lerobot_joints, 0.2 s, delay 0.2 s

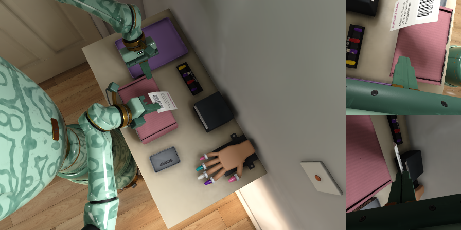R joints 38 14 -84 103 18 -91 11, 411 34 196, 72 19 -66, 64 17 75, 0. L joints 27 42 -47 99 87 -75 -19, 410 164 165, 12 -49 -87, -97 -24 1, 0. Torso joints 493. Base. Camera 430 -154 897, 4 21 -98, 98 -22 0
{"right_j1.pos": 37.7, "right_j2.pos": 14.4, "right_j3.pos": -83.9, "right_j4.pos": 103.0, "right_j5.pos": 18.3, "right_j6.pos": -91.4, "right_j7.pos": 11.3, "right_grip.pos": 0, "left_j1.pos": 26.5, "left_j2.pos": 42.0, "left_j3.pos": -46.8, "left_j4.pos": 99.4, "left_j5.pos": 86.7, "left_j6.pos": -75.3, "left_j7.pos": -19.4, "left_grip.pos": 0, "t1.pos": 492.9, "forward.pos": 0.0, "left.pos": 0.0, "turn_left.pos": 0.0}

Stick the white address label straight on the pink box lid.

{"right_j1.pos": 32.8, "right_j2.pos": 12.1, "right_j3.pos": -86.1, "right_j4.pos": 105.3, "right_j5.pos": 13.7, "right_j6.pos": -96.9, "right_j7.pos": 14.9, "right_grip.pos": 1, "left_j1.pos": 26.5, "left_j2.pos": 41.9, "left_j3.pos": -46.8, "left_j4.pos": 99.4, "left_j5.pos": 86.7, "left_j6.pos": -75.3, "left_j7.pos": -19.4, "left_grip.pos": 0, "t1.pos": 492.4, "forward.pos": 0.0, "left.pos": 0.2, "turn_left.pos": 0.0}
